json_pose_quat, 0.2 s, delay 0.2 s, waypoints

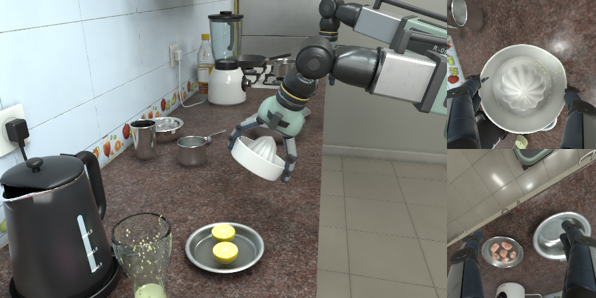R 506 -402 1075, 4 -2 -100, 45 89 0, 126, tips 0 -75 146, 12 74 147, -12 74 147. L 624 149 1049, 42 -17 -89, -87 20 -45, 115, tips 0 72 145, 12 -61 148, -12 -60 148. Camera 507 864 1382, 24 -89 -40, -97 -25 -2
{"right": {"position": [0.506, -0.402, 1.075], "rotation": [0.022, 0.234, 0.972, -0.006], "gripper": 0.126, "thumb": [0.000, -0.075, 0.146], "index": [0.012, 0.074, 0.147], "middle": [-0.012, 0.074, 0.147]}, "left": {"position": [0.624, 0.149, 1.049], "rotation": [0.117, -0.599, 0.767, -0.200], "gripper": 0.115, "thumb": [0.000, 0.072, 0.145], "index": [0.012, -0.061, 0.148], "middle": [-0.012, -0.060, 0.148]}}

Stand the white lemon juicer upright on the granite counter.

{"right": {"rotation": [0.021, 0.230, 0.973, -0.006]}, "left": {"position": [0.607, 0.087, 1.024], "rotation": [0.009, -0.497, 0.847, -0.187], "gripper": 0.100, "thumb": [0.000, 0.052, 0.150], "index": [0.012, -0.039, 0.150], "middle": [-0.012, -0.038, 0.149]}}
